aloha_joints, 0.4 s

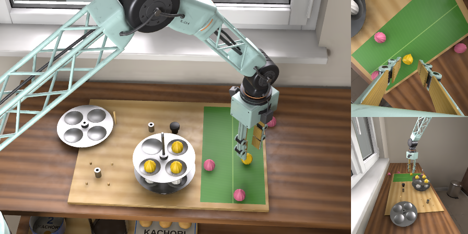R joints 59 57 87 0 36 -104, 488 -755 86, 0 0 -100, 71 -71 0, 54. Torso joints 228. Base. Camera -663 -647 1509, 66 7 -75, 8 -100 -2
[1.027, 0.987, 1.519, 0.003, 0.634, -1.817, 0.30, 0.228, 0.000, 0.000, 0.000]

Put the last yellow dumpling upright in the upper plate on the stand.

[0.931, 0.998, 1.553, -0.419, 0.613, -1.307, 0.30, 0.228, 0.000, 0.000, 0.000]
